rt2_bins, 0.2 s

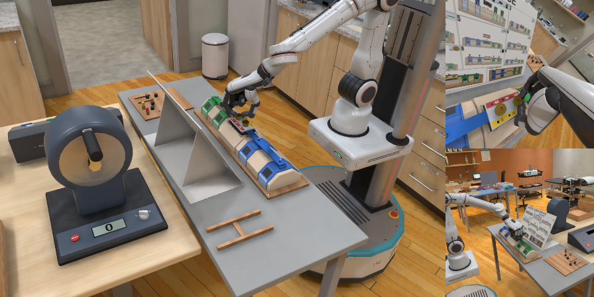R 548 -61 90, 3 3 -100, 67 -75 0, 3, tips 18 49 153, 26 83 155, 9 64 89, -14 61 79, -32 60 72. Base. Camera 1107 1013 825, -34 -73 -59, -91 41 2

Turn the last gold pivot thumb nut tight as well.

0 128 128 128 128 128 128 246 126 125 128 128 131 128 128 128 128 128 128 128 128 128 128 128 128 128
